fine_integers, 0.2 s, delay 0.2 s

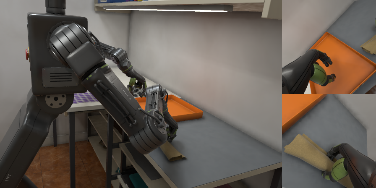R 433 -91 820, -23 -3 -97, 97 -6 -22, 38, tips 14 15 125, 24 68 126, 6 68 126, -10 43 56, -22 42 51. L 432 200 930, 0 1 -100, -99 16 0, 30, tips 15 -24 124, 24 -69 125, 7 -69 125, -10 -40 66, -21 -39 59. Base. Camera -67 -891 1318, 41 86 -30, 91 -41 7
43331,-9054,81975,-21726,-20569,2785,3754,1415,1504,12451,2447,6751,12567,585,6766,12553,-1003,4281,5583,-2194,4190,5083,43150,20022,93032,-20298,23965,105,3042,1523,-2380,12448,2358,-6916,12512,658,-6928,12487,-981,-4003,6598,-2148,-3890,5939,0,0,0

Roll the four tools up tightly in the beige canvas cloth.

44043,-9076,82486,-20112,-18941,5469,2277,1544,3075,12242,2325,6007,12398,562,6089,12342,-1016,4246,5598,-2161,4192,5078,43167,19986,93047,-20299,23970,102,3032,1518,-2342,12417,2379,-7008,12532,660,-6925,12482,-985,-4002,6606,-2129,-3892,5947,-18,19,0
